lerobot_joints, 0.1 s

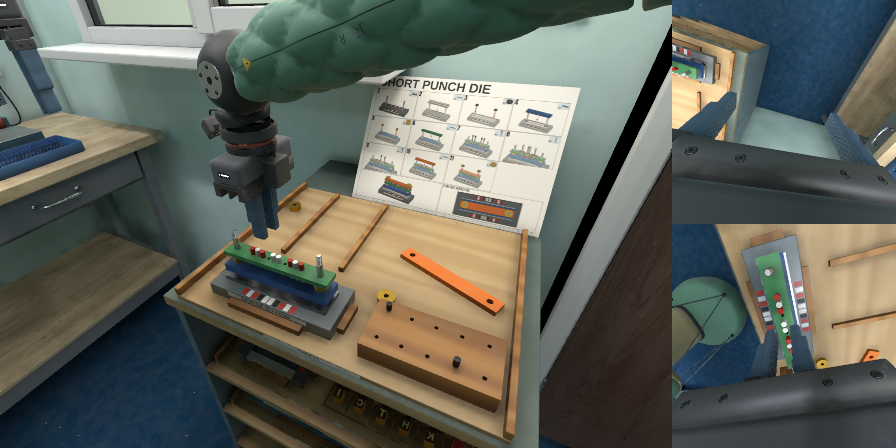R joints 126 19 -113 107 -60 72 -8, 650 86 151, 0 0 -100, 100 -9 0, 17. L joints -8 128 26 114 130 -87 35, 589 405 324, 0 0 -100, 0 100 0, 110. Torso joints 473. Base. Camera 310 -170 431, 76 32 -56, 37 -93 -3
{"right_j1.pos": 125.7, "right_j2.pos": 18.6, "right_j3.pos": -112.6, "right_j4.pos": 107.5, "right_j5.pos": -59.7, "right_j6.pos": 72.2, "right_j7.pos": -7.6, "right_grip.pos": 16, "left_j1.pos": -7.9, "left_j2.pos": 127.9, "left_j3.pos": 25.8, "left_j4.pos": 114.0, "left_j5.pos": 129.8, "left_j6.pos": -86.9, "left_j7.pos": 34.5, "left_grip.pos": 100, "t1.pos": 473.0, "forward.pos": 0.0, "left.pos": 0.0, "turn_left.pos": 0.0}

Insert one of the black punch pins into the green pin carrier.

{"right_j1.pos": 126.8, "right_j2.pos": 23.6, "right_j3.pos": -114.1, "right_j4.pos": 110.5, "right_j5.pos": -60.3, "right_j6.pos": 72.7, "right_j7.pos": -9.7, "right_grip.pos": 16, "left_j1.pos": -8.0, "left_j2.pos": 127.9, "left_j3.pos": 25.9, "left_j4.pos": 113.9, "left_j5.pos": 129.8, "left_j6.pos": -86.9, "left_j7.pos": 34.5, "left_grip.pos": 100, "t1.pos": 472.9, "forward.pos": 0.0, "left.pos": 0.1, "turn_left.pos": 0.0}
